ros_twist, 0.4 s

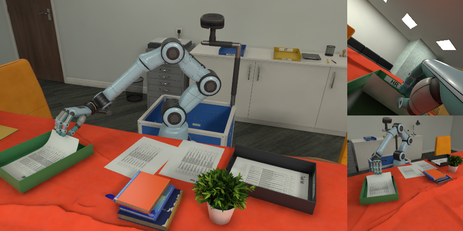R 630 -391 87, 69 -20 -70, 67 -20 72, 11, tips 18 42 148, 25 70 149, 4 70 149, -15 71 145, -33 73 130. Camera 1535 404 730, -86 -27 -44, -30 95 1

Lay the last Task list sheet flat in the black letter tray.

twist: {linear: {x: -0.026, y: 0.008, z: 0.012}, angular: {x: 0.00, y: 0.00, z: 0.00}}
gripper: {position: 0.022}
thumb: {thumb_x: 0.000, thumb_y: -0.010, thumb_z: 0.000}
index: {index_x: 0.000, index_y: 0.013, index_z: 0.000}
middle: {middle_x: 0.000, middle_y: 0.011, middle_z: 0.000}
ring: {ring_x: 0.000, ring_y: 0.012, ring_z: 0.000}
little: {little_x: 0.000, little_y: 0.012, little_z: 0.000}
